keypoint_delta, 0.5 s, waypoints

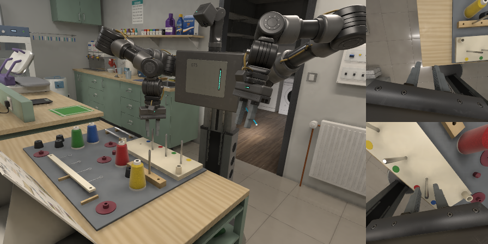R -121 368 975, 0 100 0, -96 0 -29, 30. L 197 210 687, -18 98 -10, -50 0 87, 30. Base. Camera 476, 1 30 95, 100 -4 0

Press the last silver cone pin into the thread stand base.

R501441491504499502495499500 L500500500 B500500500
